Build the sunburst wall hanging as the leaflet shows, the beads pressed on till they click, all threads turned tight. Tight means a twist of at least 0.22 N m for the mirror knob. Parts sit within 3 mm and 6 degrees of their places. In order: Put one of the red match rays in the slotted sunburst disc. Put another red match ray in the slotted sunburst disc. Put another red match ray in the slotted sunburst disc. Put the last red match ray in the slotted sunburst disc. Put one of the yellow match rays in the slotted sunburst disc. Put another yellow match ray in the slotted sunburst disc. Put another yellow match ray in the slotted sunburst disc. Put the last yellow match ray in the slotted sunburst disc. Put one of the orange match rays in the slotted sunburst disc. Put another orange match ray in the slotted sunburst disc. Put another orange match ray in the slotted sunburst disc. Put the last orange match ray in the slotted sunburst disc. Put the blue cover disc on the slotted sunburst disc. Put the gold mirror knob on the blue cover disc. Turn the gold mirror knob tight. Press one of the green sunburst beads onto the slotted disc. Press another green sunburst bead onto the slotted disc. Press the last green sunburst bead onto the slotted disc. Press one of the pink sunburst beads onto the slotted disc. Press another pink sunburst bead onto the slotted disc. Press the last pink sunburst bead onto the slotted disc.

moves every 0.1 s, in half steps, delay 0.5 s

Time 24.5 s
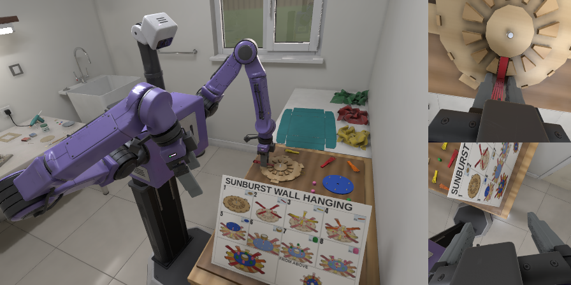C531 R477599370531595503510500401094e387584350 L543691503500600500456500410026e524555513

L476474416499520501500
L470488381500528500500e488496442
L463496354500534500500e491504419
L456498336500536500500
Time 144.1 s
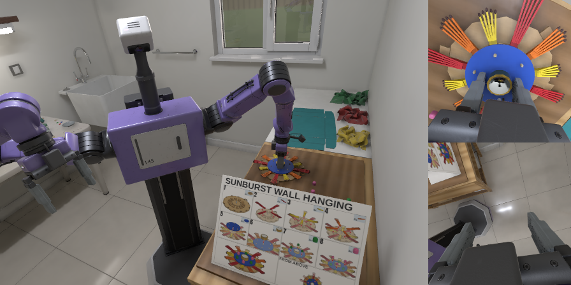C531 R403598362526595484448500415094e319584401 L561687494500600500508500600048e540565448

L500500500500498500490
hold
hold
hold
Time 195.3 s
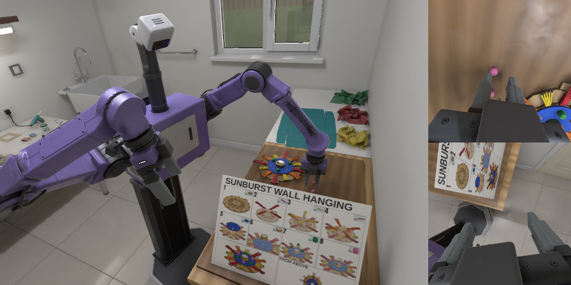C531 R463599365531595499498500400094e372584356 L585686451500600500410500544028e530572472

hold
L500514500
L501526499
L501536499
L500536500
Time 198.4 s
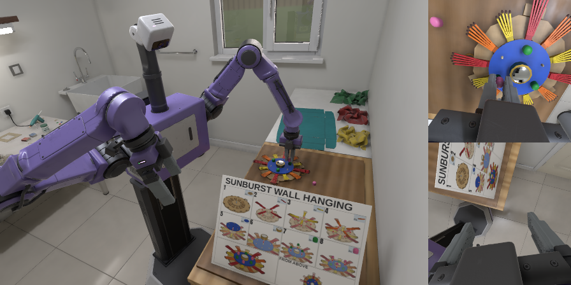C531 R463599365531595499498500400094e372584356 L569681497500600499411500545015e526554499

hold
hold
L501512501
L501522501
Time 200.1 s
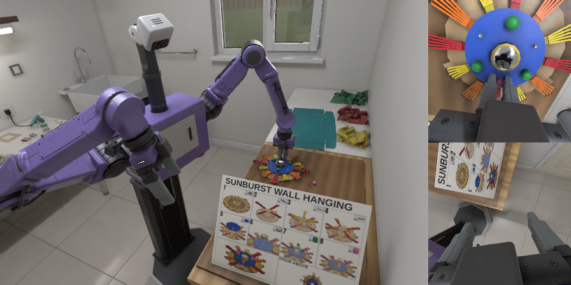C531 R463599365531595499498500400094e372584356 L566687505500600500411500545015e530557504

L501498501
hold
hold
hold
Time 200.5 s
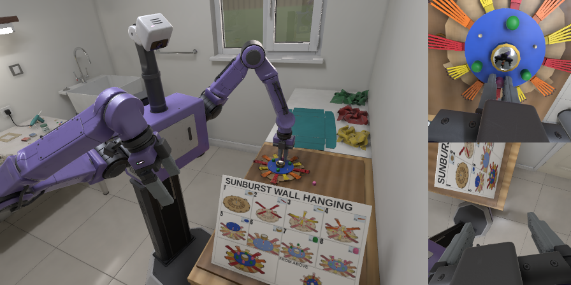C531 R463599365531595499498500400094e372584356 L566688505500600500411500545025e531557504

hold
hold
hold
hold
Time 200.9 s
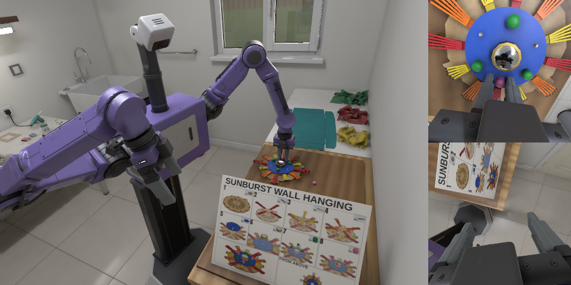C531 R463599365531595499498500400094e372584356 L566687505500600500411500545023e530557505

L499484499
L500472497e479482487
L507462490500496500500e473480481
L514462477500492500505
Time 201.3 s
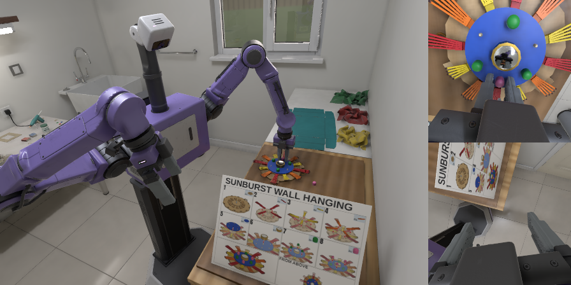C531 R463599365531595499498500400094e372584357 L566687505500600500411500545023e530556505

L529472455500482500500
L543482430500474500500
L561492400500464500500
L576498377500456500500
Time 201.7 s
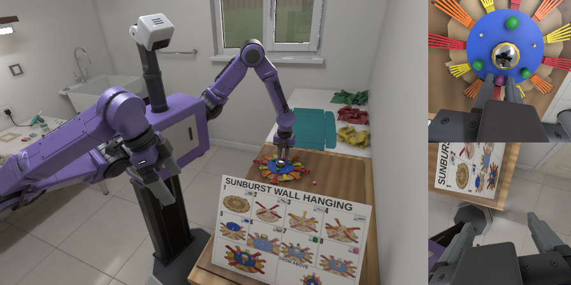C531 R463599365531595499498500400094e372584356 L566684505500600500411500545023e528555504

L584506361500450500500
L586516356500448500500
L577526368500452500500e523576407
L567532386500458500500e522576422
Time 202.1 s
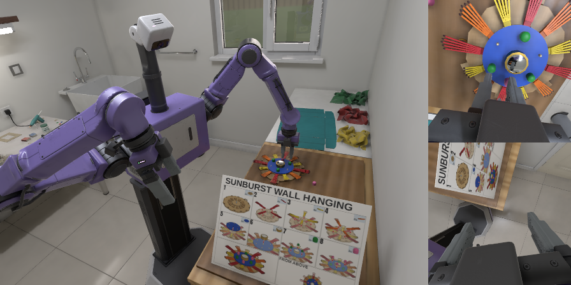C531 R463598365531595499498500400094e372584357 L570681498500600500407500536028e526554499

L549530415499468499500e519562445
L533524442499478499500e514546466
L519516468e509526483
Le504514493
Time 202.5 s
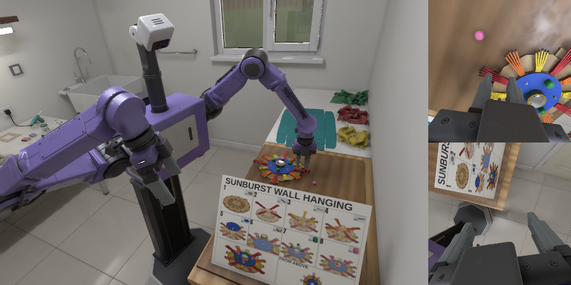C531 R463599365531595499498500400094e372584357 L585682475500600501400500508028e530564481

hold
hold
hold
hold
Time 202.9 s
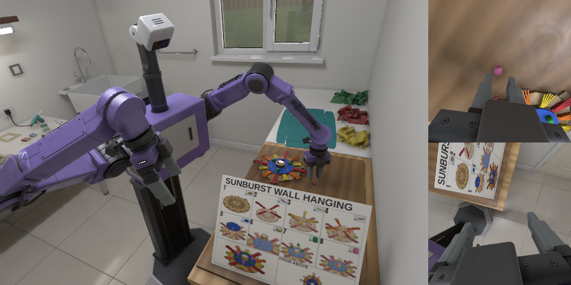C531 R463599364531595499498500400094e372584356 L591686464500600501400500494028e531571474

hold
hold
L501500501
L501498501
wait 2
L500512503
L500524503
L499536501
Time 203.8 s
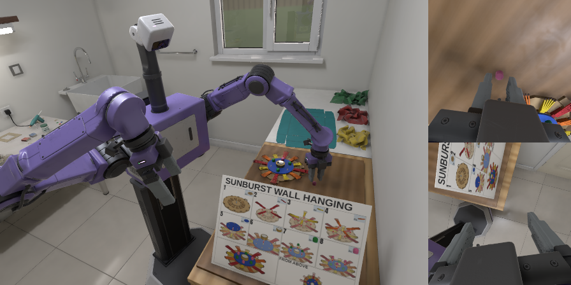C531 R463599365531595499498500400094e372584357 L591686463500600500400500493028e532573474

L500536500
L500528500
L500518500500500500472
hold
hold
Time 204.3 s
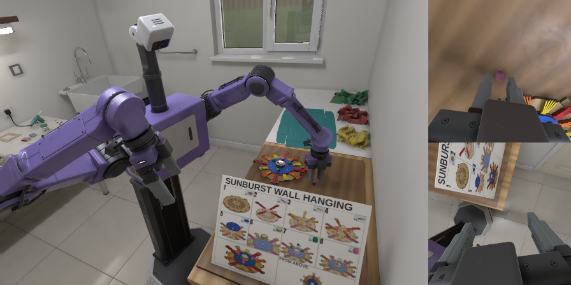C531 R463599365531595499498500400094e372584357 L591689463500600500400500493028e533575474

hold
hold
hold
L500488500
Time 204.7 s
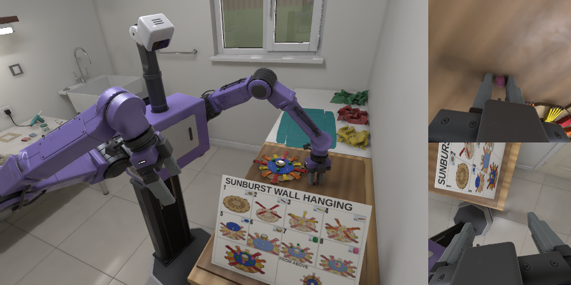C531 R463599365531595499498500400094e372584357 L592693463500600500400500493015e534577473

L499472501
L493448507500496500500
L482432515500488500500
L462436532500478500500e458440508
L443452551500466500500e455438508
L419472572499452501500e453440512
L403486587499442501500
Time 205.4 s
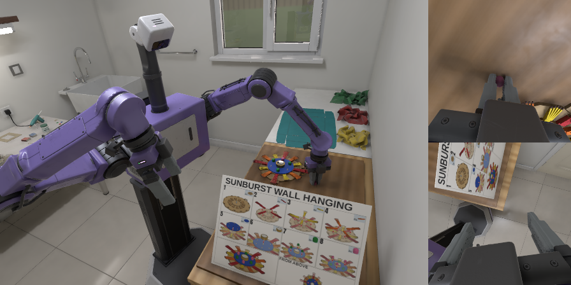C531 R463599365531595499498500400094e372584357 L592691463500600500400500493015e533575474

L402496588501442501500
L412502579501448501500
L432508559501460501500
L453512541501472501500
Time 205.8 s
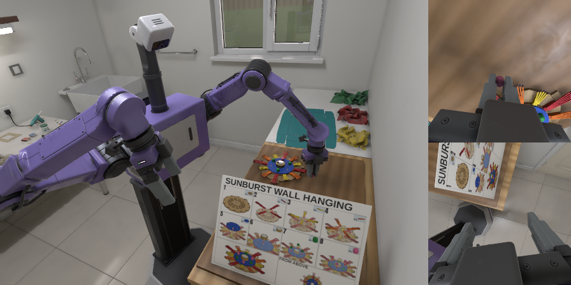C531 R463599365531595499498500400094e372584357 L587682467501600500401501484015e528568475

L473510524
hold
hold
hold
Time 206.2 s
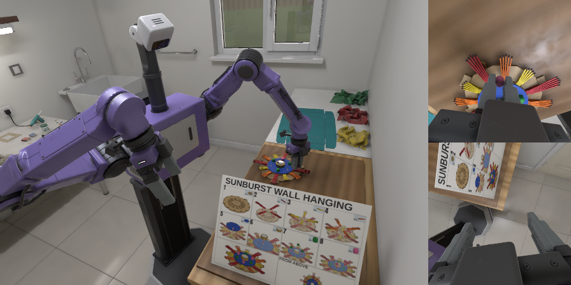C531 R463599365531595499498500400094e372584356 L572681481500600500412500453016e521558479

hold
L500512500
L500522500
L500526500
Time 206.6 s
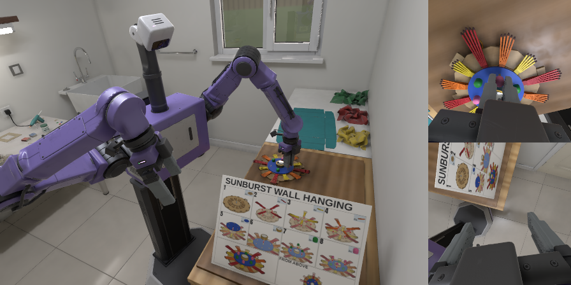C531 R463599365531595499498500400094e372584356 L567682485500600500416500445015e521557480

L500524500
L500518500
L500514500
L499512501
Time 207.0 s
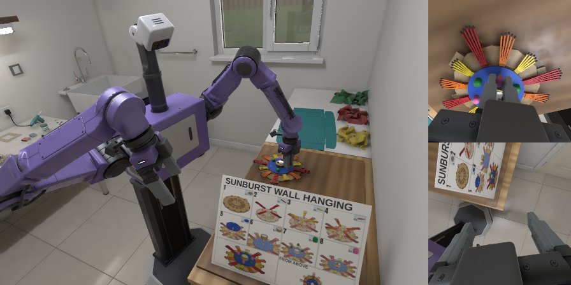C531 R463599365531595499498500400094e372584356 L567683485500600500416500445015e521557480

L499512501
L499514501
L499518501
hold
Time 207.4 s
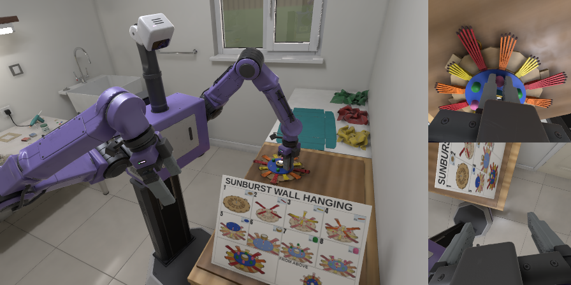C531 R463599365531595499498500400094e372584356 L567687485500600500416500445015e524560480

hold
L501510501
L501506501499500501510
L501502501499500501508
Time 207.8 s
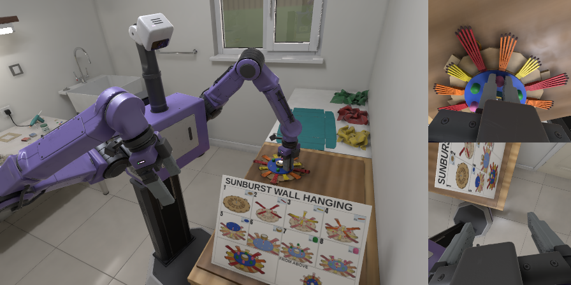C531 R463599365531595499498500400094e372584356 L567687485500600500416500445015e525560480

L501500501
hold
L497494500
hold
hold
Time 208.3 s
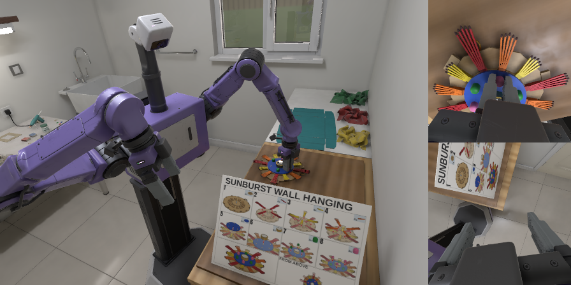C531 R463599365531595499498500400094e372584356 L567688485500600500416500445025e525561481

hold
hold
hold
hold
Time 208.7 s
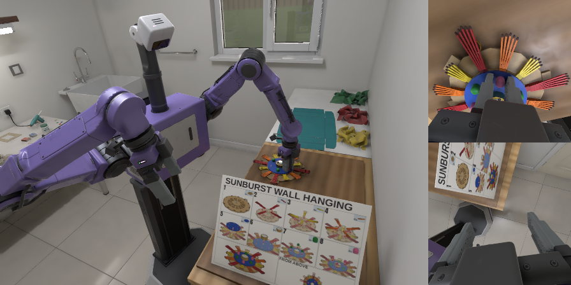C531 R463598365531595499498500400094e372584356 L567687485500600499416500445023e525560481

hold
hold
hold
L499500499
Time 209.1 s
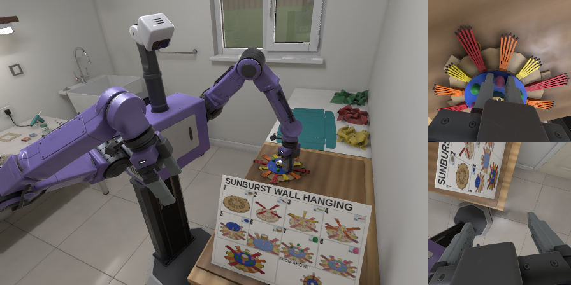C531 R463599365531595499498500400094e372584356 L567687485500600500416500445023e525560481

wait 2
L500486500
L501472499500498500500e476486490
L500462489
L497462472500494500505
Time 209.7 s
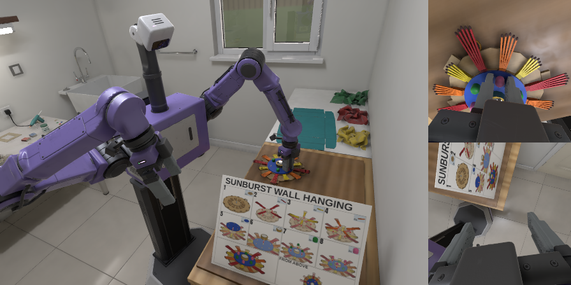C531 R463599365531595499498500400094e372584356 L567687485500600500416500445023e525560481

L496470442500490500500
L495482412500482500500
L495490376500476500500
L492496347501470501500e459526430
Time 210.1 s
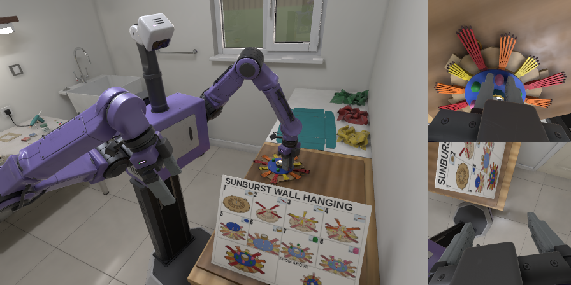C531 R463599365531595499498500400094e372584356 L567684485500600499417500445023e522558480

L490500327500468500500e471526442
L488500320500466500500e486526457
L488500317499466501500e500528469
L490502316499464501500e511536472
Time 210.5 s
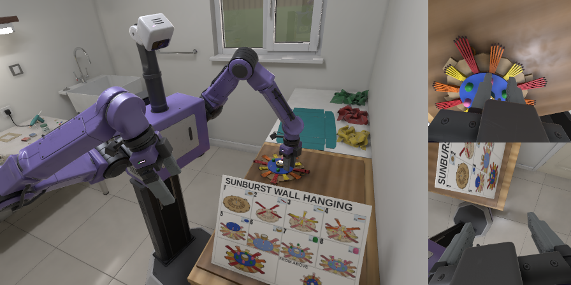C531 R463599365531595499498500400094e372584357 L566681474500600500421500439028e516558473

L490506316497464500500e521548470
L490514319499464499500e531560469
L493524336499468499500e534570469
L495530361499472499500e534574469
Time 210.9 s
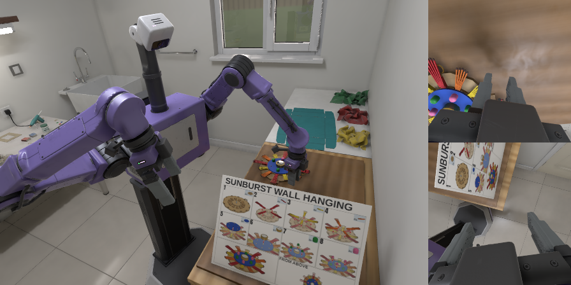C531 R463599364531595499498500400094e372584356 L565680447500600501433500426028e512563465

L496528397499478499500e526564475
L498524429e520548483
L500514460497492500500
hold
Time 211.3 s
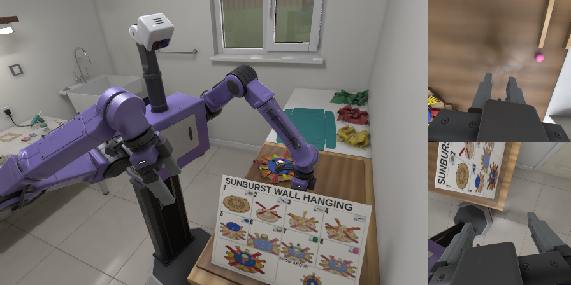C531 R463599365531595499498500400094e372584357 L563682419500600501447500415028e516571460

L501502493
hold
hold
hold
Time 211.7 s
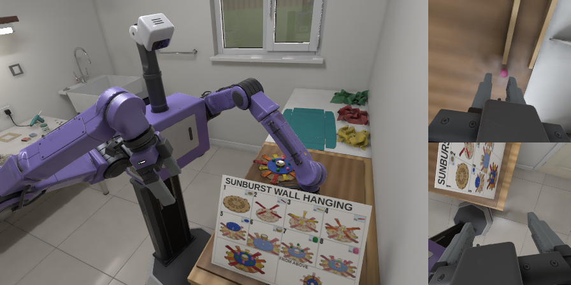C531 R463599365531595499498500400094e372584356 L562686406500600501456500410028e519580456

L499512501
L500526503
L500536503
L500536500
L500528500
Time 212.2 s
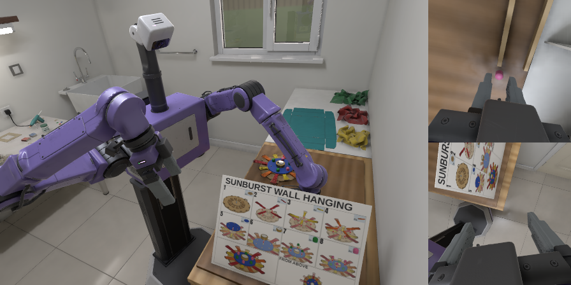C531 R463599365531595499498500400094e372584356 L562686405500600500456500410028e520580456

L500516500500500500472
L500508500
hold
hold
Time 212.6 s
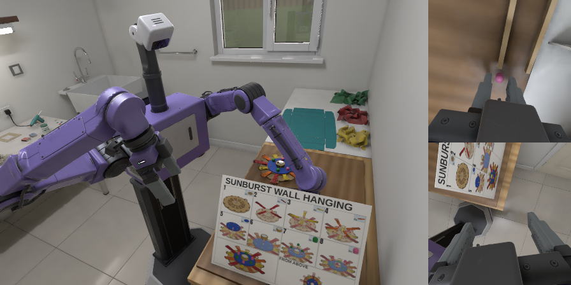C531 R463599365531595499498500400094e372584356 L562690405500600500456500410028e520582456

hold
hold
L500490500
L500474503
